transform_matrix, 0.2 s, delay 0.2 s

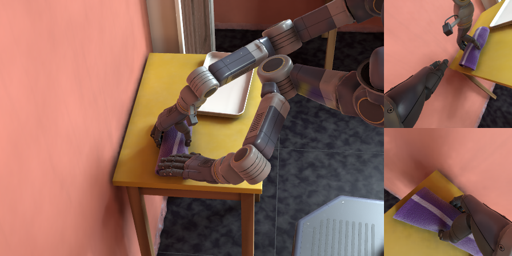R 609 78 770, -10 -2 -99, 99 13 -11, 61, tips 15 12 124, 21 88 126, 4 88 125, -12 86 122, -27 88 109. L 494 296 853, 26 2 -97, -87 44 -22, 30, tips 55 -103 75, 27 -143 97, 4 -154 102, -17 -145 97, -40 -123 85. Base. Camera 224 1228 2008, 20 -69 -70, -97 -21 -7
right matrix: -0.136 0.985 -0.104 0.609 0.991 0.134 -0.018 0.078 -0.004 -0.105 -0.994 0.770; gripper: 0.061; thumb: 0.015 0.012 0.124; index: 0.021 0.088 0.126; middle: 0.004 0.088 0.125; ring: -0.012 0.086 0.122; little: -0.027 0.088 0.109
left matrix: -0.426 -0.868 0.257 0.494 -0.895 0.445 0.018 0.296 -0.130 -0.223 -0.966 0.853; gripper: 0.030; thumb: 0.055 -0.103 0.075; index: 0.027 -0.143 0.097; middle: 0.004 -0.154 0.102; ring: -0.017 -0.145 0.097; little: -0.040 -0.123 0.085
base: 0.000 0.000 0.000

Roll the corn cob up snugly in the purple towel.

right matrix: -0.136 0.985 -0.104 0.609 0.991 0.134 -0.018 0.079 -0.003 -0.105 -0.994 0.779; gripper: 0.036; thumb: 0.016 0.038 0.120; index: 0.020 0.072 0.125; middle: 0.004 0.076 0.124; ring: -0.013 0.078 0.122; little: -0.027 0.081 0.109
left matrix: -0.426 -0.868 0.257 0.494 -0.896 0.445 0.017 0.296 -0.129 -0.223 -0.966 0.853; middle: 0.005 -0.153 0.102; ring: -0.017 -0.144 0.098
